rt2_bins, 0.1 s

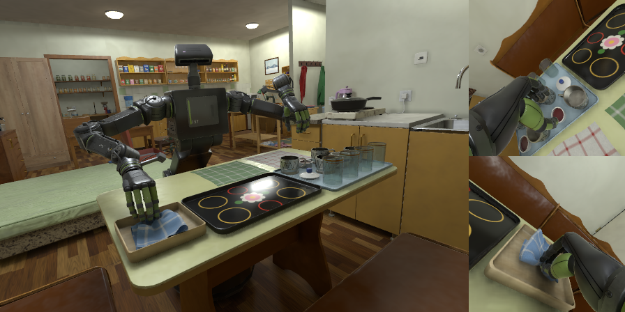R 616 -387 39, 41 2 -91, 91 7 42, 0, tips 14 39 124, 22 51 126, 4 52 126, -12 47 121, -28 49 109. L 471 249 177, -1 0 -100, -100 8 1, 52, tips 15 -14 124, 21 -81 125, 4 -81 125, -13 -81 122, -28 -83 109. Base. Camera 1253 -479 328, -85 47 -23, 50 86 -7

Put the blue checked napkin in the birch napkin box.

0 126 128 127 129 129 128 255 128 128 128 128 128 128 128 128 128 128 128 128 128 128 128 128 128 128 128 128 128 117 128 128 128 128 128 128 128 128 128 128 128 128 128 128 128 128 128 128
